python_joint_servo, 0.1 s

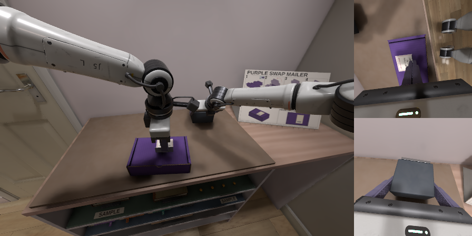R joints 104 19 -122 70 -107 40 61, 740 -126 56, 68 7 -73, 11 -99 0, 120. L joints 129 16 -121 103 -62 66 -13, 438 55 102, 12 1 -99, -99 -8 -12, 0. Torso joints 252. Base. Camera 158 3 437, 81 2 -59, 3 -100 0
right.servo_j([1.813, 0.332, -2.125, 1.218, -1.864, 0.701, 1.062])
right.gripper.move(0.120)
left.servo_j([2.254, 0.284, -2.104, 1.793, -1.079, 1.159, -0.233])
left.gripper.move(0.000)
torso.move(0.252)
base.move(0.000, 0.000, 0.000)

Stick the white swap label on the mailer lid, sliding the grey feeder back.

right.servo_j([1.819, 0.332, -2.120, 1.209, -1.857, 0.706, 1.053])
right.gripper.move(0.110)
left.servo_j([2.239, 0.282, -2.108, 1.792, -1.073, 1.156, -0.237])
left.gripper.move(0.014)
